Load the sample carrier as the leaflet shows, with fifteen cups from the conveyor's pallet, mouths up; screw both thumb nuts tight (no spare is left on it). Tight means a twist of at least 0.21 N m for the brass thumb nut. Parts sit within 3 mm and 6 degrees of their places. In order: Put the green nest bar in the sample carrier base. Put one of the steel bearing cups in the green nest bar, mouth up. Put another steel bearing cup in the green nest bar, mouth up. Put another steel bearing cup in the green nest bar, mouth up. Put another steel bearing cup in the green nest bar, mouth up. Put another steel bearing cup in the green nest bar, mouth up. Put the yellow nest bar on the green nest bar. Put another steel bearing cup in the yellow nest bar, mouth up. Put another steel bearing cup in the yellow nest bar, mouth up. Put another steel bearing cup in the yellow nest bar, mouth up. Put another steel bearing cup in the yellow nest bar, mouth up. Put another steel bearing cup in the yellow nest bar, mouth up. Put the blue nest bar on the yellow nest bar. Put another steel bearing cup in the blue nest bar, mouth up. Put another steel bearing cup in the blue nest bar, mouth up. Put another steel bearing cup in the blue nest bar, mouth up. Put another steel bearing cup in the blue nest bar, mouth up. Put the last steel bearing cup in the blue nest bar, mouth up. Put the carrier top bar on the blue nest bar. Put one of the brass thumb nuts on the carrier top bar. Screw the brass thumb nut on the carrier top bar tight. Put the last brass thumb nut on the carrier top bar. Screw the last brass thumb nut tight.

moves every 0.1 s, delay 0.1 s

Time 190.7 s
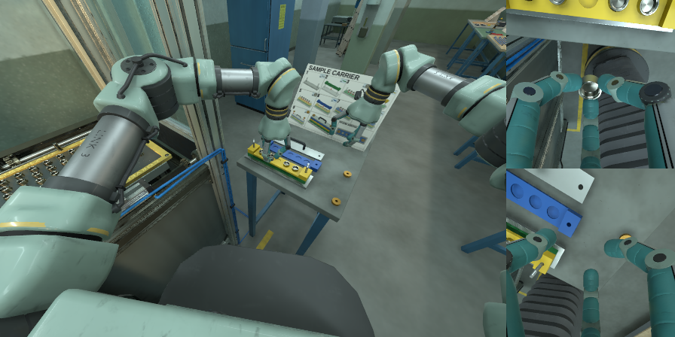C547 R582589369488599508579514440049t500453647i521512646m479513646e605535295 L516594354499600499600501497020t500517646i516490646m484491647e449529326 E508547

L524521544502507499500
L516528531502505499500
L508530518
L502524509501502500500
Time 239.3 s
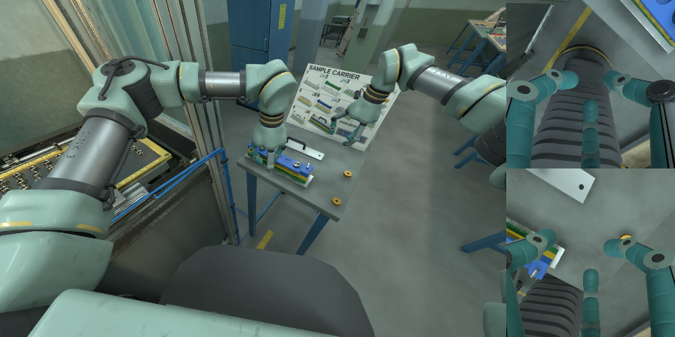C547 R581589369489599508579514441048t500453647i521512647m479513646e605535295 L507591338500600501583499556031t500524647i520488647m480488646e437530326 E508547

L418491452499486501500
L417492454499486500500
L416493461499486500500
L413494476499485500500
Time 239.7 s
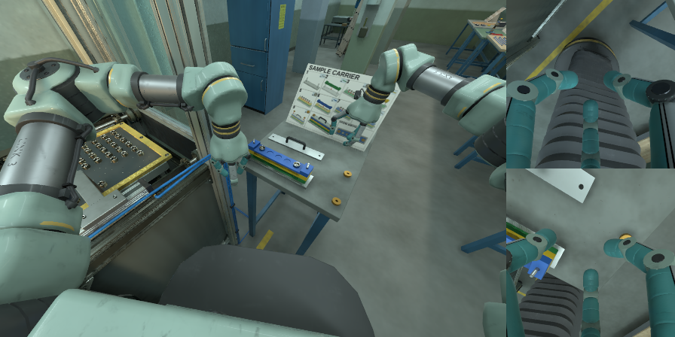C547 R581589369489599508579514441048t500453647i521512647m479513646e605535296 L481588324500600501574499568031t500524647i521488647m479488646e411529320 E508547

L412496494499485501500
L413497514499485501500
L416499528499486501500
L417500537499486500500
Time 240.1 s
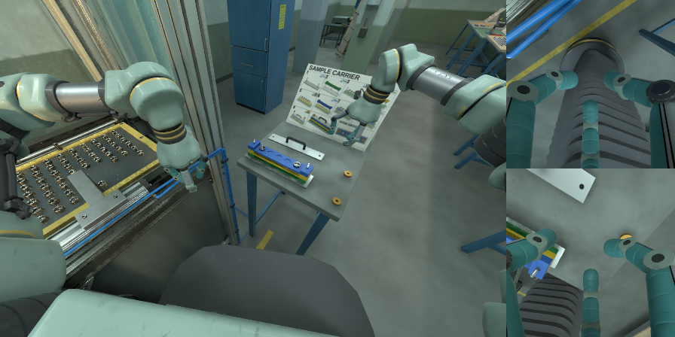C547 R582589370489599508579514441048t500453647i521512647m479513646e605535296 L453587320500600501562500579031t500524647i521488647m479488646e385531304 E508547

L418500541500486500500
L418502543500486501500
L418504542500486501500
L419510541500486501500
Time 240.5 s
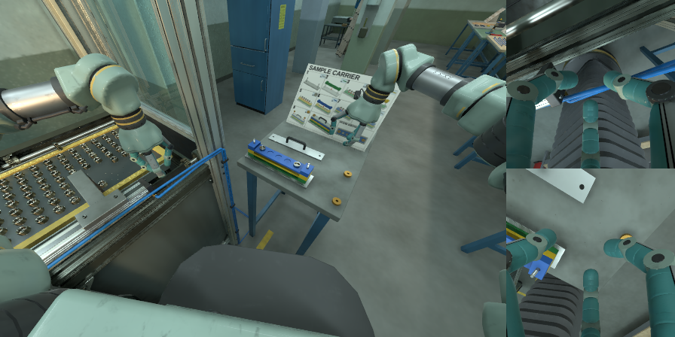C547 R582589370489599508579514441048t500453647i521512647m479513646e605535296 L427587333501600500548500588032t500524647i521488647m479488646e372534289 E508547

L419516541501486501500
L420522540501486501500
L421527539501486501500
L422530538501486501500
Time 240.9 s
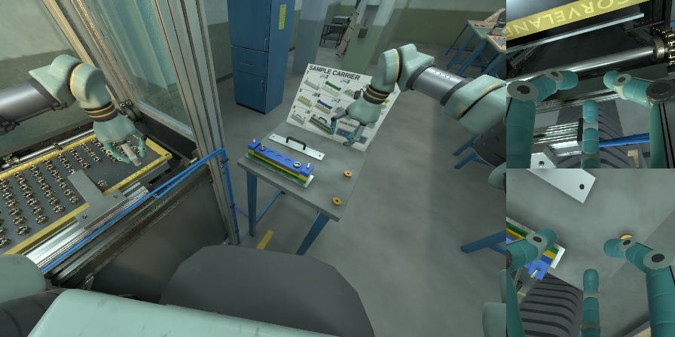C547 R582589370489599508579514441048t500453647i521512647m479513646e606535296 L401592347501600499534500594032t500524647i521488647m479488646e368538284 E508547

L421531532501487502500
L420529516501488502500
L420524494501490502500
L425517468501492501500
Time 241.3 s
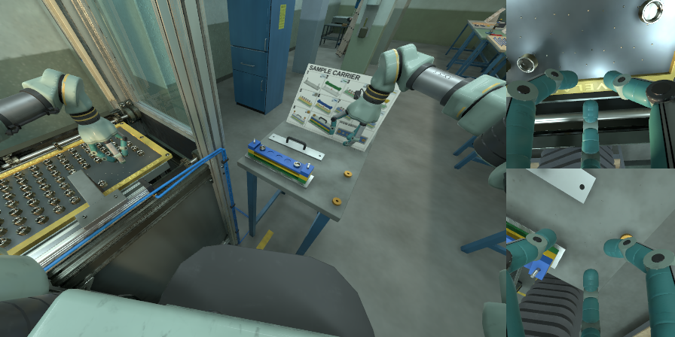C547 R582589370489599508579514441048t500453647i521512647m479513646e606535296 L375602357501600499520501598032t500524647i521488647m479488646e369541287 E508547

L432511448
L438507436501497501500
L446505436
L457503446
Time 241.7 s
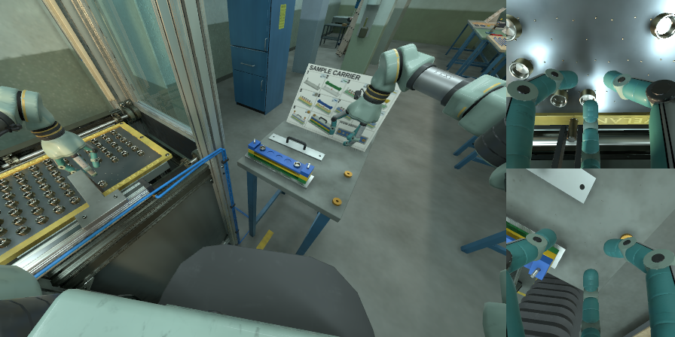C547 R582589369489599508579514441048t500453647i521512647m479513646e606535296 L352607344500600500513500599032t500524647i521488647m479488646e362545274 E508547

L470502461500499500500
L484500477
L493499489
L498498495
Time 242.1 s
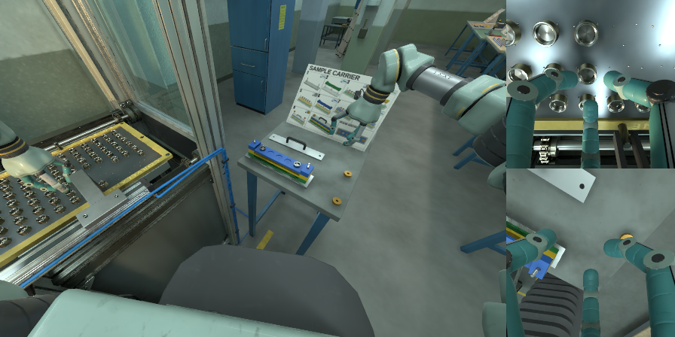C547 R582589370489599508579514441048t500453647i521512647m479513646e606535296 L340608331500600500512499599032t500524647i521488647m479488646e358548262 E508547

hold
hold
hold
hold
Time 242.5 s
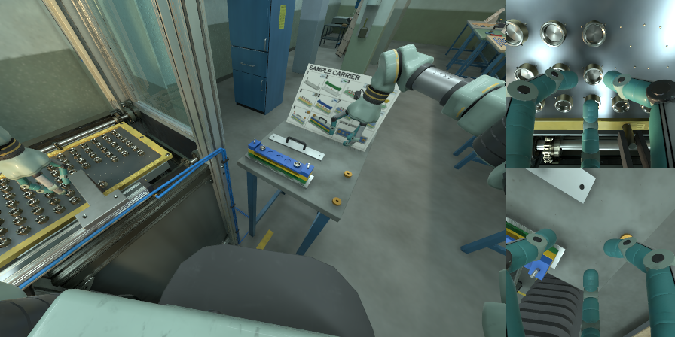C547 R582589370489599508579514441048t500453647i521512647m479513646e606535296 L339608329500600500511500599032t500524647i521488647m479488646e358548261 E508547

L502498499
L503498499
L504498499
hold
L502498499
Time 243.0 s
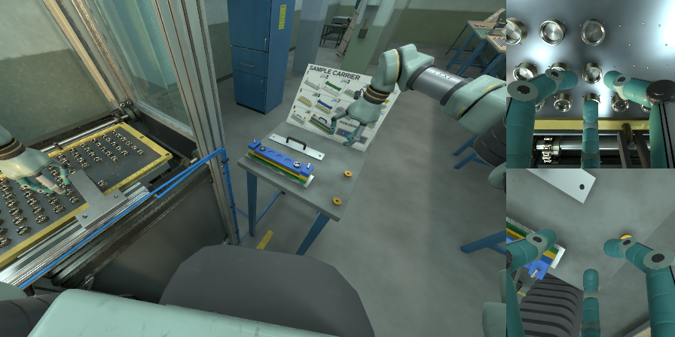C547 R582589370489599508579514441048t500453647i521512647m479513646e606535296 L340608329500600500511500599032t500524647i521488647m479488646e358548261 E508547

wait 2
L501501500500500501500
L501506501
L501511501
L500515500
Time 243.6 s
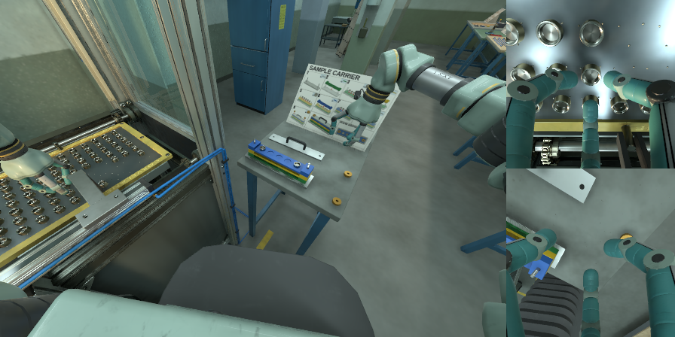C547 R582589370489599508579514441048t500453647i521512647m479513646e606535296 L340610330500600500511500599032t500524647i521488647m479488646e358548261 E508547

L500515500
L500513499
L501507499500500500500
hold
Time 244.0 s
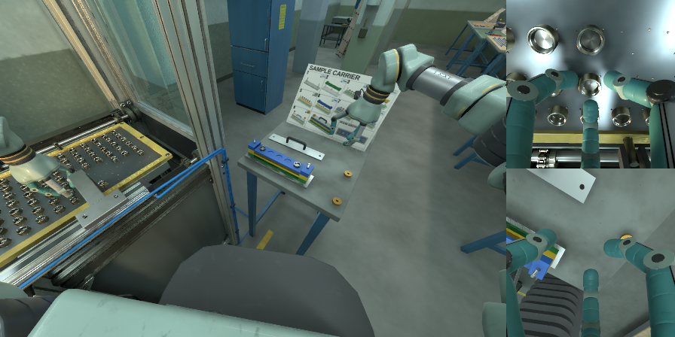C547 R582589370489599508579514441048t500453647i521512647m479513646e606535296 L340615330500600500511500599032t500524647i521488647m479488646e358548262 E508547

hold
hold
Lt500495500i496502500m503502500
Li496503500m504502500
Lt500495500i495503500
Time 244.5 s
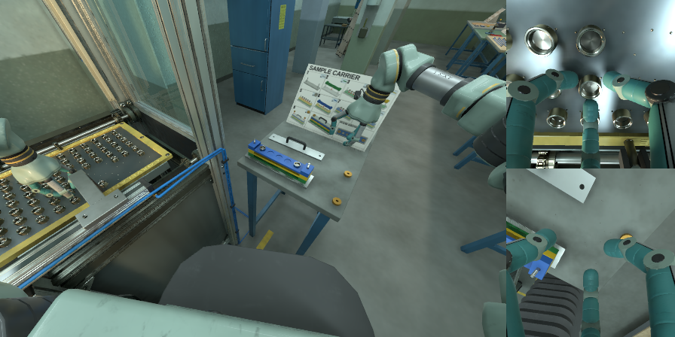C547 R582589370489599508579514441048t500453647i521512647m479513646e606535296 L340615330500600500511500599028t500522647i519489647m480489647e358549262 E508547

Lt500495500i496503500m504502500
Lt500498499i498501499m502501499
Lt500496498i495503497m505503498
hold
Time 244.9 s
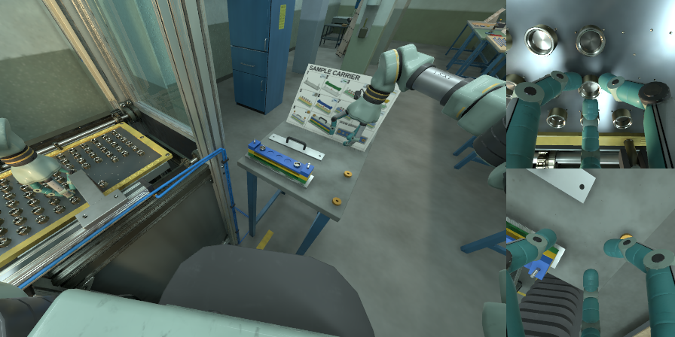C547 R582589370489599508579514441048t500453647i521512647m479513646e606535296 L340615330500600500511500599022t500518647i517491647m483490647e358549262 E508547

Lt500495499i494503498m506504498
Lt500495499
L501494499m505503498
L501489499
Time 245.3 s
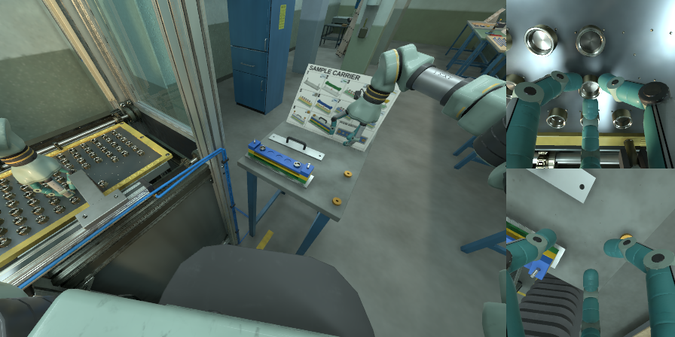C547 R582589370489599508579514441048t500453647i521512647m479513646e606535296 L340615330500600500511500599021t500518647i516491647m484490647e358549262 E508547

L501483499
L501480498
L501480498
L501482498
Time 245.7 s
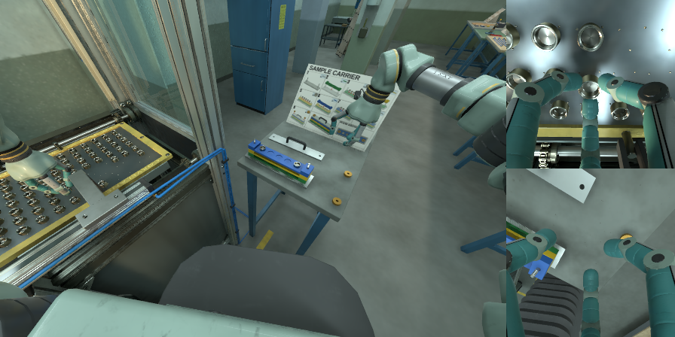C547 R582589370489599508579514441048t500453647i521512647m479513646e606535296 L340611330500600500511500599021t500518647i516491647m484490647e358548262 E508547

hold
L501493499
hold
hold
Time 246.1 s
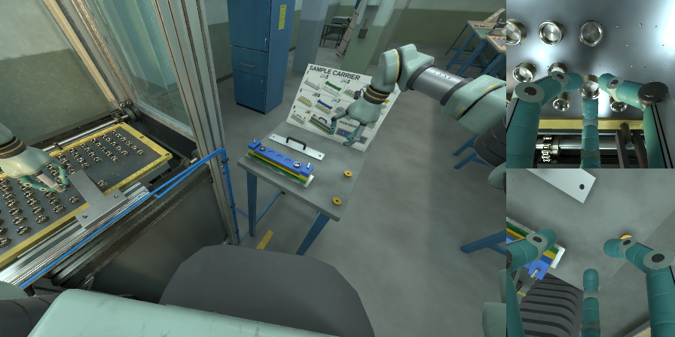C547 R582589370489599508579514441048t500453647i521512647m479513646e606535296 L340608330500600500511500599021t500518647i516491647m484490647e358548261 E508547

hold
L508497507
L517497517
L531495534500501500500e513490536
L543495548e519486549
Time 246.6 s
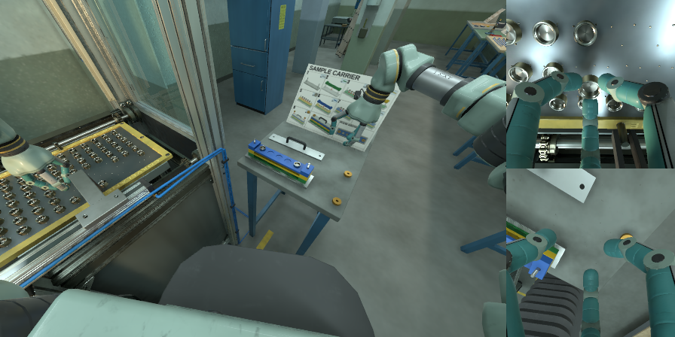C547 R582589370489599508579514441048t500453647i521512647m479513646e606535296 L342607333500600500511500599021t500518647i516491647m484490647e358547264 E508547

L552493559e526485560
L558492561500502501500e531489561
L566487551500506500500
L573483535501512500500
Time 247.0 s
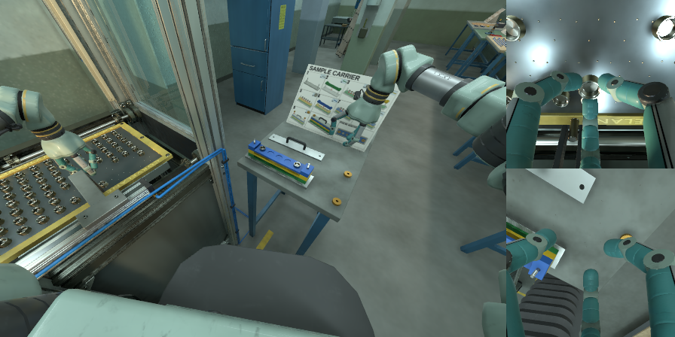C547 R582589370489599508579514441048t500453647i521512647m479513646e606535296 L356606350500600499512501599020t500518647i516491647m484490647e365543279 E508547

L577476510501518500500
L578471488501524500500
L577468471500527500500
L576468463500529500500t500495498i493503497m506504497
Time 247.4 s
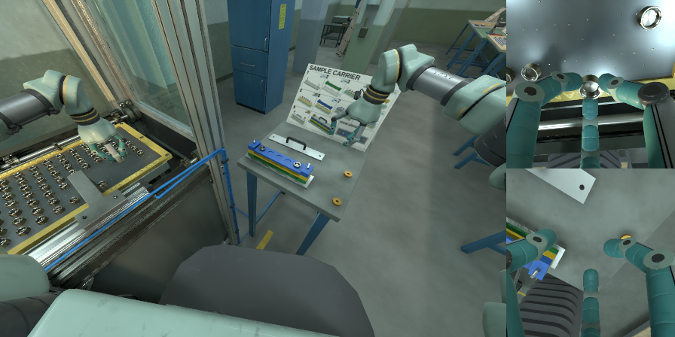C547 R582589369489599508579514441048t500453647i521512647m479513646e606535295 L380600357499600500529500596020t500518647i516491647m484490647e369540286 E508547

L576470460499530499500i492504497
L576473459499530499500t500494497i492504496m507505496
L577478458499530499500
L577484456499530500500
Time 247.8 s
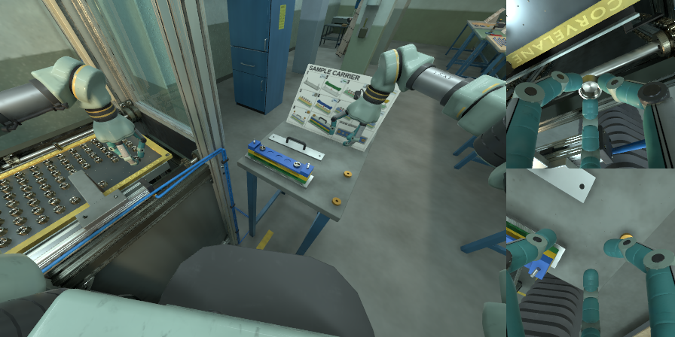C547 R582589370489599508579514441048t500453647i521512647m479513646e606535296 L404591346499600500559500581020t500518647i516491647m484490646e369537285 E508547

L578490455499530500500m507504497e517487522
L578494454499530500500
L579496454499530499500
L579498455499531499500
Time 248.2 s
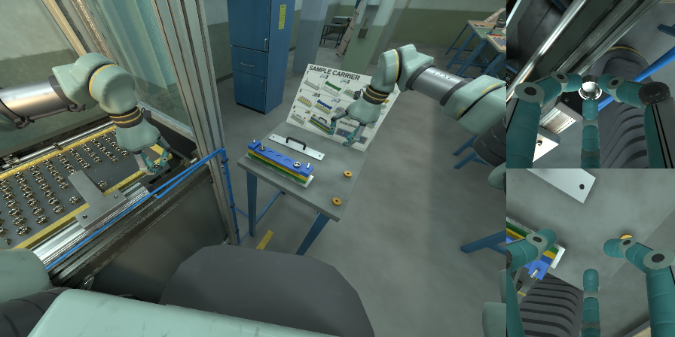C547 R582589370489599508579514441048t500453647i521512647m479513646e605535296 L429587332498600500582501557020t500517647i516491647m484490646e373533291 E508547

L581499460499531499500
L583500468499532499500
L584502485499532499500
L585503502499532499500
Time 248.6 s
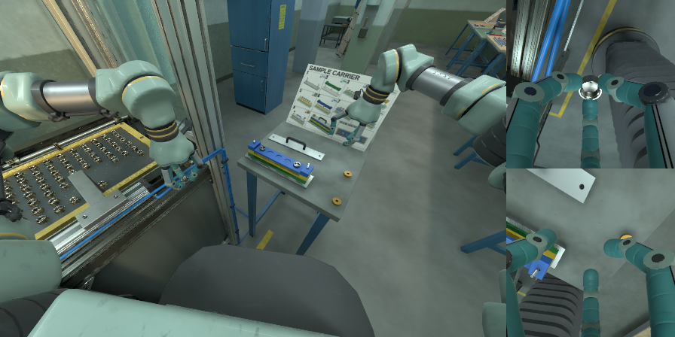C547 R582589370489599508579514441048t500453647i521512647m479513646e605535296 L455587320498600501597501526020t500517647i516491647m484490646e387529305 E508547

L584505520499532499500
L582506532499531499500
L578507540500530499500
L575507546500529499500
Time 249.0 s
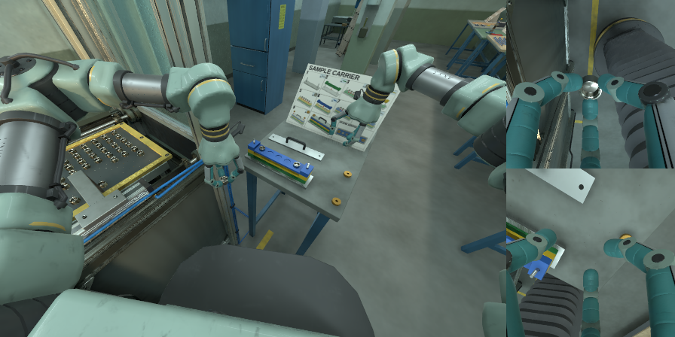C547 R581589370489599508579514441048t500453647i521512647m479513646e605535296 L481588324499600500600501491020t500517647i516491647m484490646e412527320 E508547

L570507553501527499500
L564507559501525499500
L556507564501522499500
L548507566501520499500
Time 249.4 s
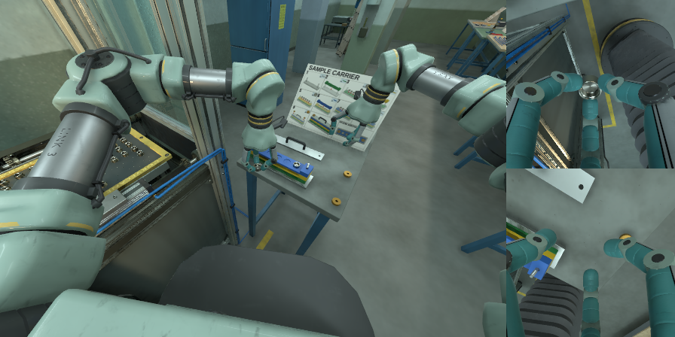C547 R581589369489599508579514441048t500453647i521512647m479513646e605535296 L505591340499600499592501461020t500517647i516491647m484490646e437526326 E508547

L534507566501516499500
L519508566501513499500
L505511560501509499500
L494517549
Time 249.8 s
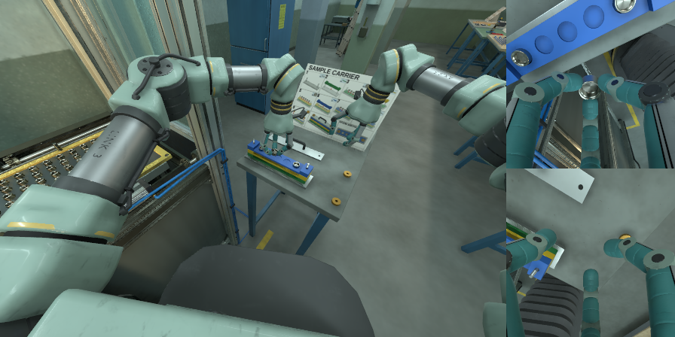C547 R581589369489599508579514441048t500453647i521512647m479513646e605535295 L518594361499600499582500443020t500517647i516491647m484490646e458529326 E508547

L490521534
L490519519
L493514508t500495498i494503497m506504497
Lt500496498i495503498m505503498
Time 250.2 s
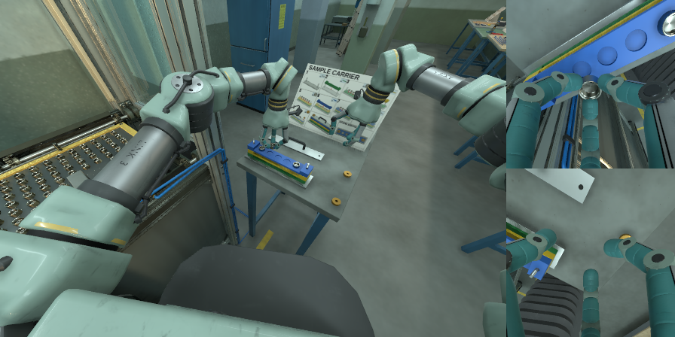C547 R581589369489599508579514441048t500453647i521512647m479513646e605535295 L517600374499600499580500440020t500517647i516491647m484490646e466536325 E508547

hold
hold
hold
hold
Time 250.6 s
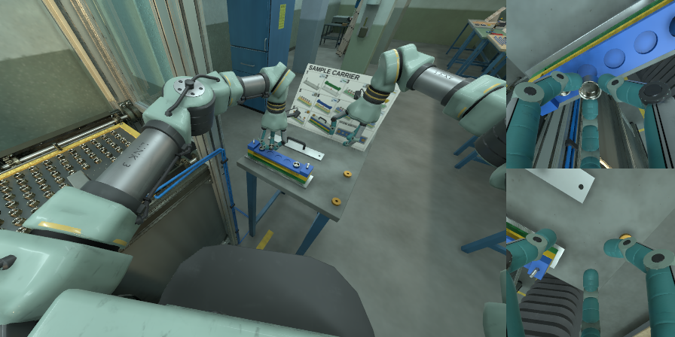C547 R581589369489599508579514441048t500453647i521512647m479513646e605535295 L517602375499600500580500440020t500518646i516491647m484490646e466537325 E508547

hold
L497499498
L496499497
L496499497
hold
L497499498
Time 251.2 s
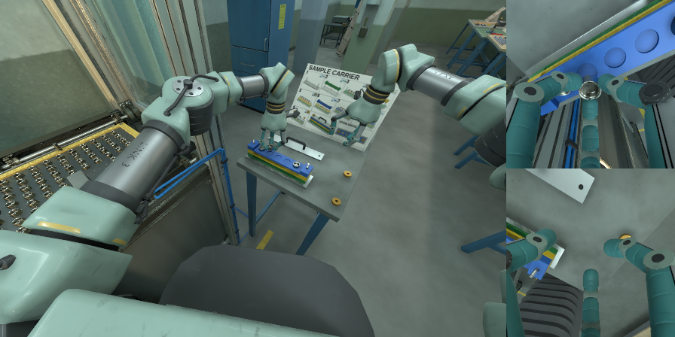C547 R581589369489599508579514441048t500453647i521512647m479513646e605535295 L516602375499600500580501440020t500517646i516491647m484490646e466537326 E508547

hold
hold
L498503499
L498508500
L499514500
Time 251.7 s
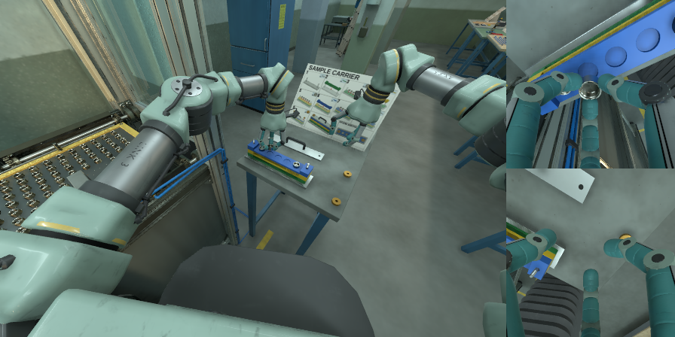C547 R581589369489599508579514441048t500453647i521512647m479513646e605535295 L516602375499600500580500440020t500517646i516491647m484490646e465537326 E508547

L499518500
L499517499
L498513499
L498507498
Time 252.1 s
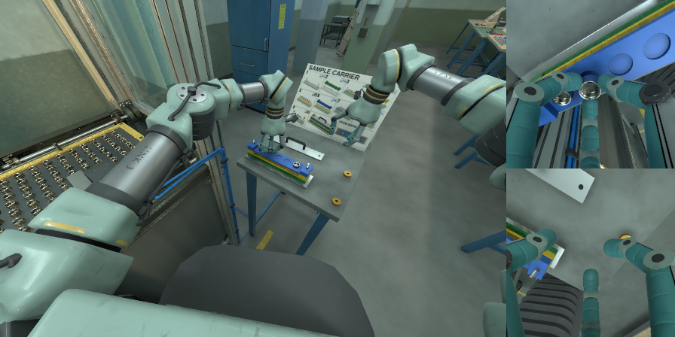C547 R581589369489599508579514441048t500453647i521512647m479513646e605535295 L516608376499600500580500440020t500517646i516491647m484490646e466541326 E508547

hold
hold
Lt500497499i495502498m504503498
Lt500499500i498501500m501501500
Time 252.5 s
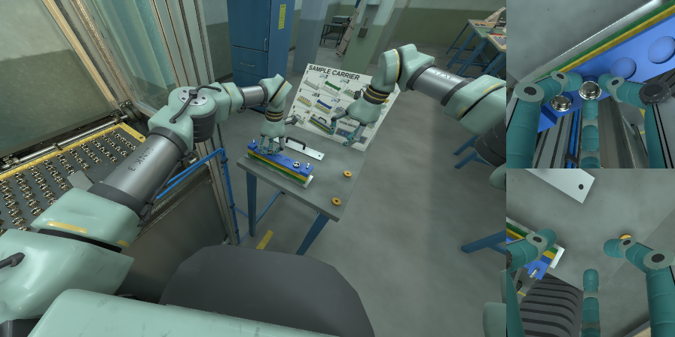C547 R581589369489599508579514441048t500453647i521512647m479513646e605535295 L516610376499600500580501440020t500518646i516491647m484490646e466542326 E508547

Lt500501500i501500500m499500500
Lt500502500i502499500m498499500
Lt500503500i503498500m497498500
Lt500504500i504497500m497498500
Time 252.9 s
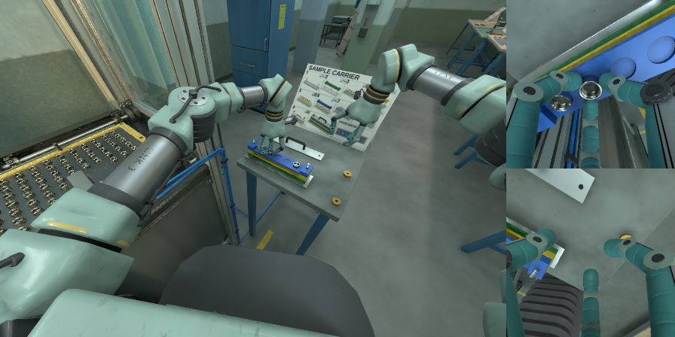C547 R581589369489599508579514441048t500453647i521512647m479513646e605535296 L516610376499600500580501440023t500519647i517490647m482490647e466542326 E508547

Lt500504500i504497500m497498500
Lt500504500i504498500m497498500
Lt500503500
Li503499501m498498500
